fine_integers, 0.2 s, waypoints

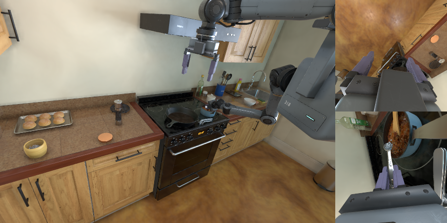R 231 -749 1050, 20 -80 -56, -35 48 -81, 16. L 558 1 1526, 0 -1 -100, 86 -51 1, 94. Base. Camera 684 598 1669, -5 -88 -47, -99 -1 13
23139,-74865,104984,-6423,26940,-14665,1605,55776,59,152603,27233,15472,-40,9400,0,0,0

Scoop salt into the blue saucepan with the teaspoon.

23349,-74918,105015,-4293,26388,-15324,15,55778,58,152604,27232,15471,-43,9400,5,2,-3
